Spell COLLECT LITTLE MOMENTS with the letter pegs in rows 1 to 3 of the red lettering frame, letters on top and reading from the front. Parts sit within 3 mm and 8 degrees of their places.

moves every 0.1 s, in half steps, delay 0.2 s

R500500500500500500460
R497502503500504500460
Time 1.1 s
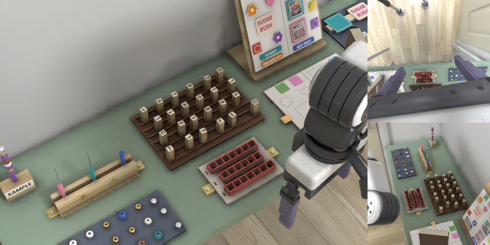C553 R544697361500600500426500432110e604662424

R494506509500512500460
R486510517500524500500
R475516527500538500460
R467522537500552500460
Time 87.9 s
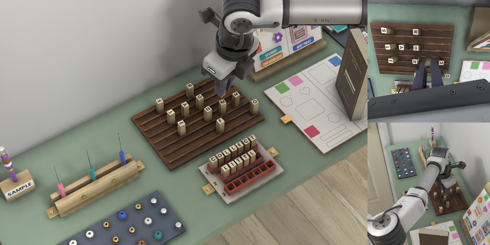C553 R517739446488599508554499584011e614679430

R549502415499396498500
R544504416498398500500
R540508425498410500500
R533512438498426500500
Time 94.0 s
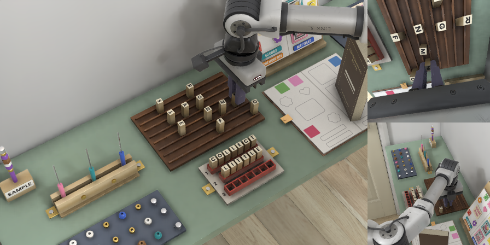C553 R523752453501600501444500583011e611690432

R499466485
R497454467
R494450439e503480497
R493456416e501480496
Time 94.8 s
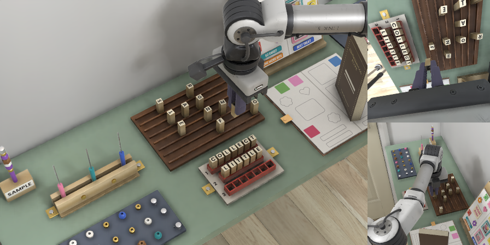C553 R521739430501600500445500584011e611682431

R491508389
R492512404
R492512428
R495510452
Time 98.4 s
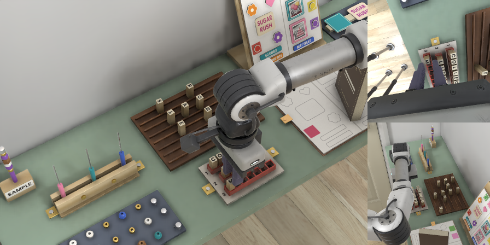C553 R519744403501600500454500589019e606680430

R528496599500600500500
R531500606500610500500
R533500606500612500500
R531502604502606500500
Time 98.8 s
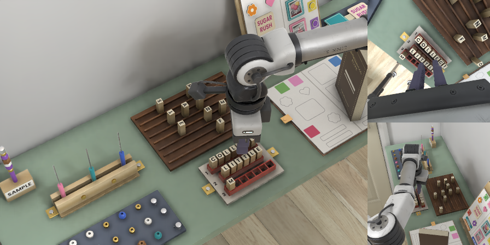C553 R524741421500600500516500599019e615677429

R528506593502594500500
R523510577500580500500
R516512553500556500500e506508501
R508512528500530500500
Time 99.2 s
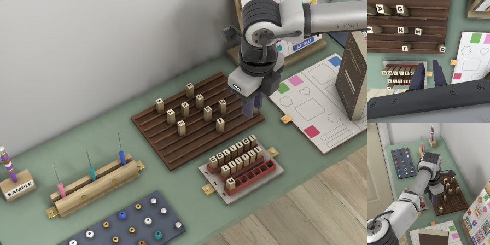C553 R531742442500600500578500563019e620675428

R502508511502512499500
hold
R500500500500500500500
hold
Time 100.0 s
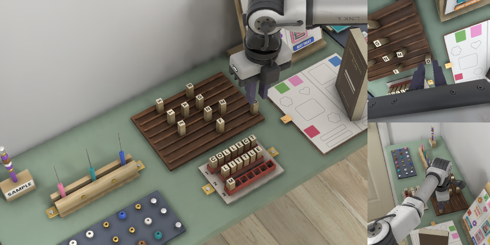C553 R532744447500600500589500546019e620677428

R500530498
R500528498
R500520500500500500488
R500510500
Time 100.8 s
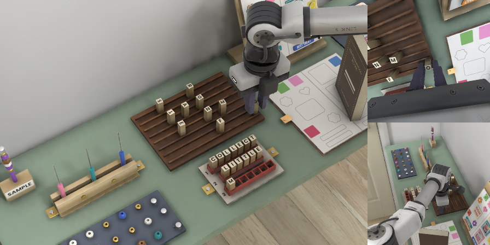C553 R532752447500600500589500546011e620680429

R500498500
R500490500
R499478498500498500500
R497464487500486500500
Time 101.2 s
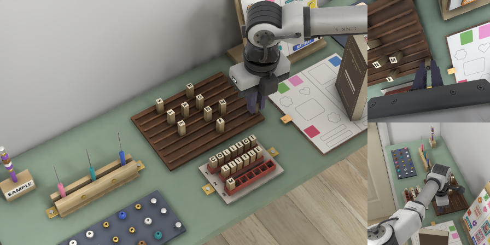C553 R532751447500600500589500546011e620680429

R494456472500470500500
R489452450500446500500
R485456431500424500500
R479470413500406500500
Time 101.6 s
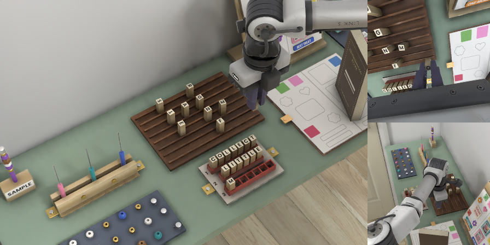C553 R531743441500600500577500563011e620676428

R477486402500394500500
R474496398498390500500
R476502400498390500500
R477508406500398500500
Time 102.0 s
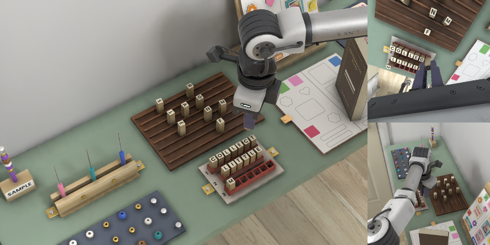C553 R527739422500600500515500599011e617676429

R480512419500412500500
R483512441498434500500
R489510460498456500500
R496506481500478500500
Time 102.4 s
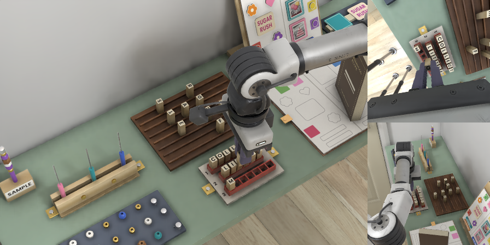C553 R522741405501600500454500589011e609679430

R499502494
hold
hold
R500508500
R500516500
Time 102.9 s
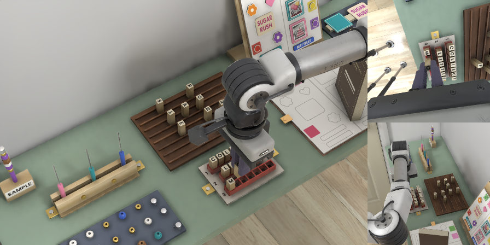C553 R522741403501600500445500584011e608680430

R500526500
R500530500
R500530500
R500524500
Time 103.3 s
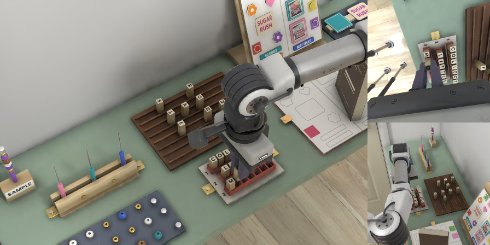C553 R522746403501600500445500584011e607682431

R500520500
R500516500
R500514500
R500512500
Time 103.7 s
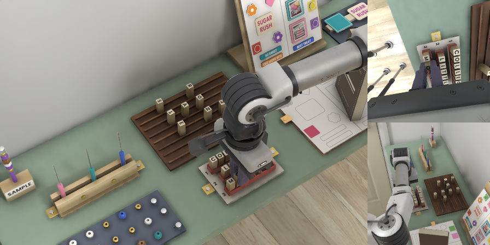C553 R522750403501600500445500584011e607684431

hold
hold
hold
R500500500500500500510
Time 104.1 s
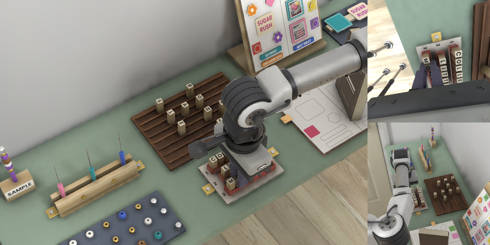C553 R522752403501600500445500584011e607685431

R500500500500500500508
hold
hold
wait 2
R500496500
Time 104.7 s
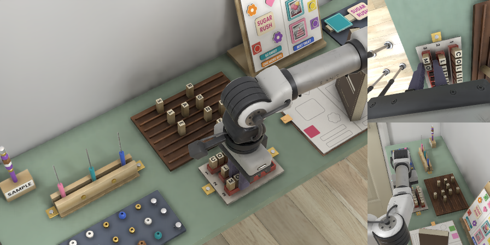C553 R522752403501600500445500584019e607685431

R500486500
R500474500
R500464500
R500460510500502500500
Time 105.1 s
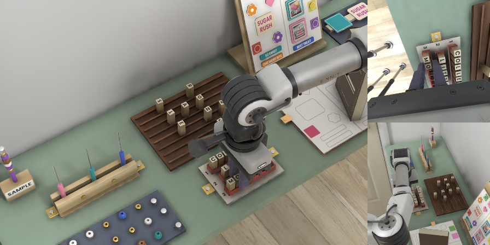C553 R522749403501600500445500584019e607684431

R498462528
R493472556500506500500
R489486582500510500500
R486498606500512500500
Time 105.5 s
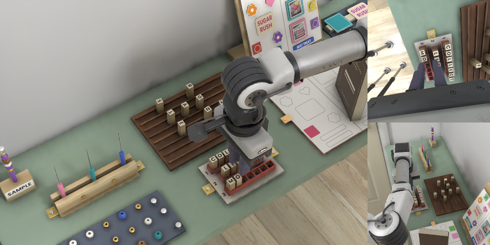C553 R521742408500600500447500585019e609681430

R484502622500512500500
R486506624500514500500
R485510618502514500500
R488512598502510500500
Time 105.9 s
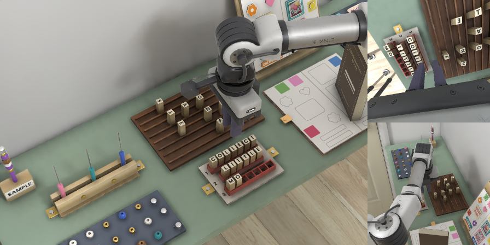C553 R518742432501600499455501589019e608683431

R492512572502506500500
R494508542502504500500
R496504518
hold
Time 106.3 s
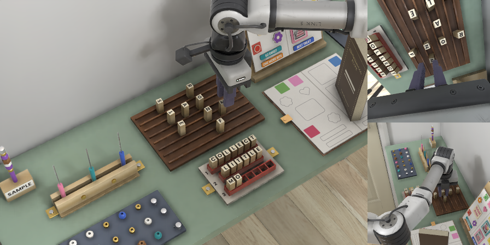C553 R516744448501600500460500592019e605685431

R500500500500500500500
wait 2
R500510498
R500520498
R500528500
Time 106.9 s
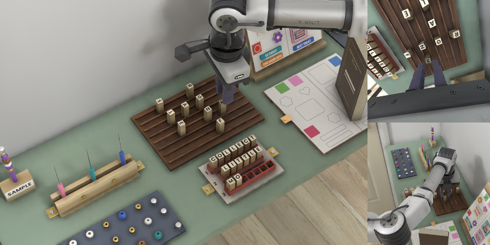C553 R516744448501600500461500592019e605685431

R500530500
R500528500
R500522500500500500488
hold
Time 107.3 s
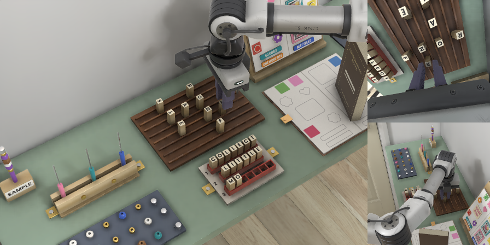C553 R516750448501600500461500592019e605688432

hold
hold
hold
hold
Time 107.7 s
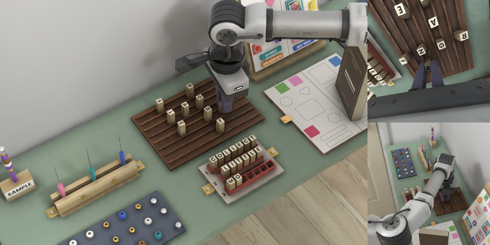C553 R516752448501600500461500592011e605689432

hold
R500490500
R500478500
R501464496
R503456486
R509454461500496500500
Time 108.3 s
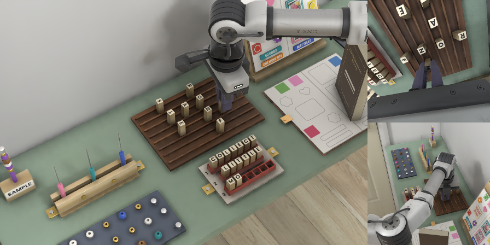C553 R516749448501600500461500592011e605687431

R513456433500492500500e521480497
R520470406498488500500
R523484390498486500500
R523496382498486500500
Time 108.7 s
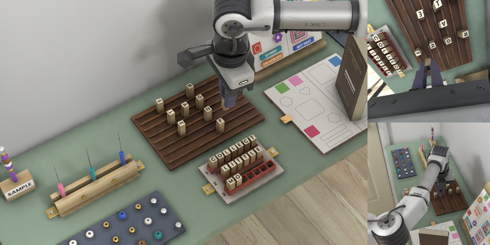C553 R518740438500600501457500590011e609682431

R523502382500488500500
R520508396498488500500
R517512416498490500500
R510514447498494500500
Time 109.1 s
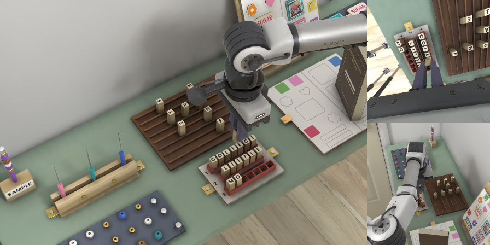C553 R523739415500600501449499586011e612680430

R504512474
R502506492
R500502498
hold
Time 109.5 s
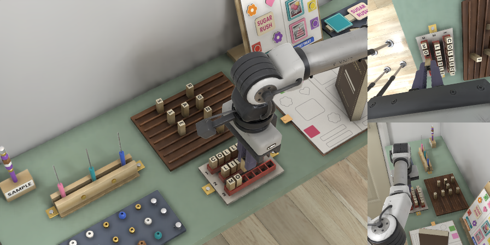C553 R525741405500600500446500584011e612681430

hold
R500508500
R498518500
R498526500
R500530500
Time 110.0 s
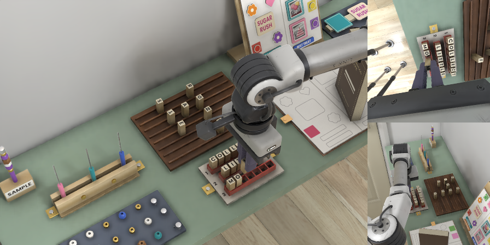C553 R525742405500600500446500584011e612681430

R500528500
R500524500
R500520500
R500516500
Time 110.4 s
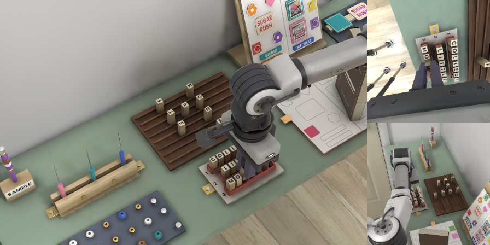C553 R525748405500600500446500584011e611684431

R500514500
R500512500
hold
R500502500
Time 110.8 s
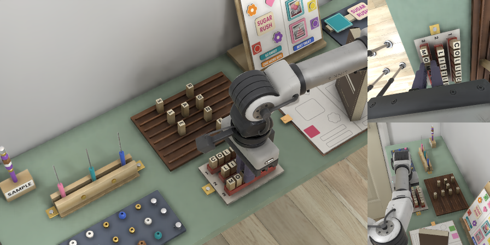C553 R525752405500600500446500584011e611685431

hold
hold
R500500500500500498510
R500500500500500498508
hold
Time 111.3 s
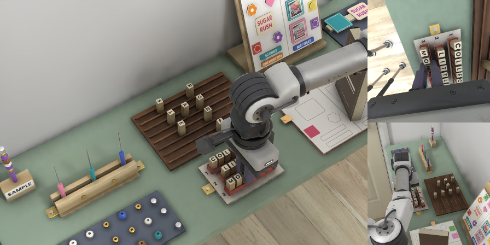C553 R525752405501600500445500584011e611685431

hold
hold
hold
R500496500
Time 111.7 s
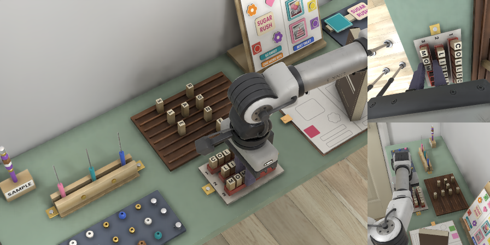C553 R525752405501600500446501584019e610685431

R500486500
R500474500
R500464500
R495460505500506500500
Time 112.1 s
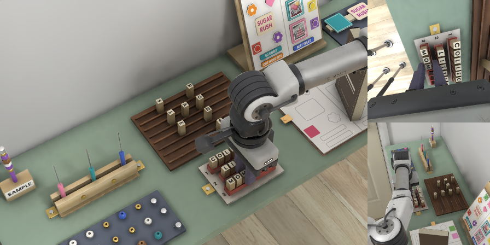C553 R525749405501600500446501584019e611684431

R487462511500520500500
R474472525500542500500
R460486540500564500500
R447496553500584500500
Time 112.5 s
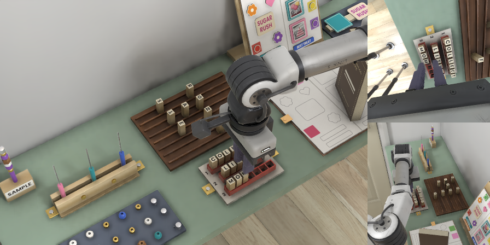C553 R522742407501600500459501591019e609680430

R435500559500600502500
R430502564502608500500
R429502566502610500500
R434504565502604500500e440504492
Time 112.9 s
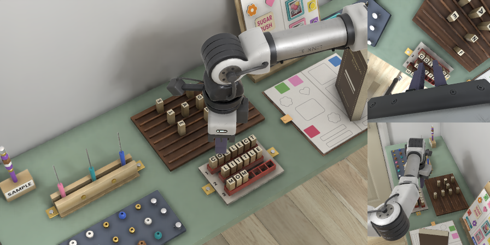C553 R510742419501600499525500597019e599677429

R439510558502596500500
R452514546500578500500
R466512533502554500500
R481508520502532500500
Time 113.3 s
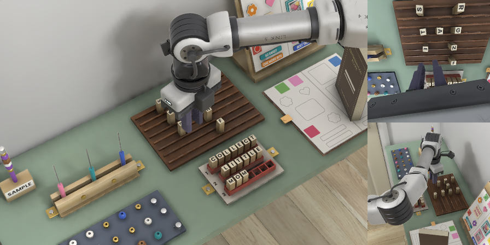C553 R497743431501600500580499560019e587678427

hold
R498502501
hold
hold
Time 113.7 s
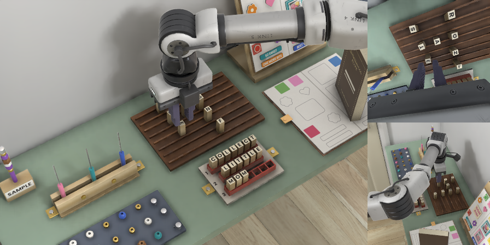C553 R495744434501600500588499548019e584679427

R500508500
R500518500
R500528500
R500532498
R500528498
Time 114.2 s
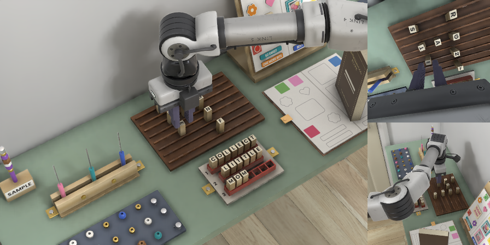C553 R495747434501600500588499548019e584680427

R498520500500500502488
R500510500
hold
R500500500
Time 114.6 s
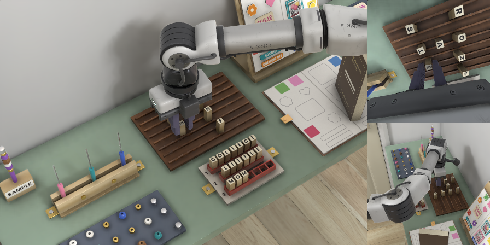C553 R494752434500600500588500548019e584683427

hold
hold
R500498500
R500490500
R502480499500498500500
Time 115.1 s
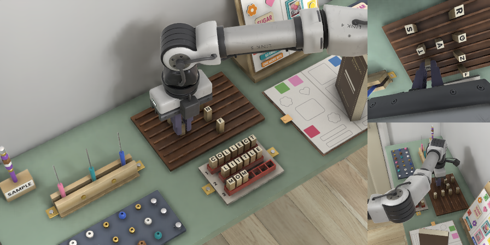C553 R494752434500600500588500548011e584683427

R510466492500486500500
R523454483500470500500
R540450470500448500500
R555456459500426498500
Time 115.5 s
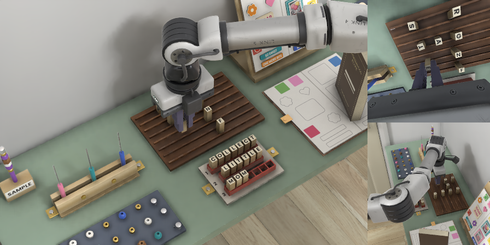C553 R497745432500600500582500557011e587679427

R568470448500406498500
R573484441498396500500
R578496440498392500500
R578502440499392498500
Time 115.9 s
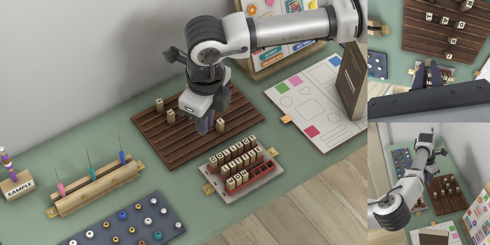C553 R510739422500600501534499594011e600676429

R570510444500398498500
R561514450500412500500
R545514463498434500500
R528510476498456500500
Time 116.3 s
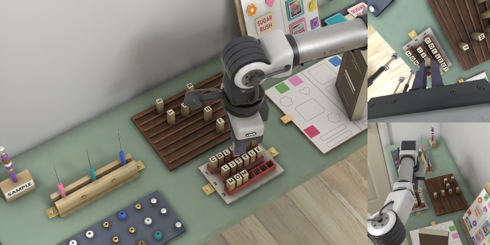C553 R524740410500600501463499593011e612679430

R513506489499478498500
hold
R500500500500500500500
R500500500
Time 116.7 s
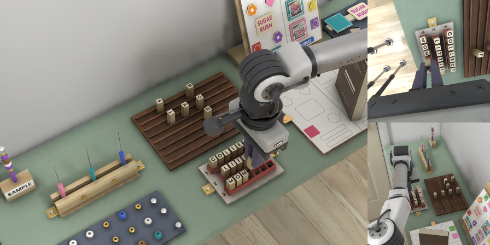C553 R528741407501600500445501584011e615681430

hold
R500502500
R500508500
R500516500
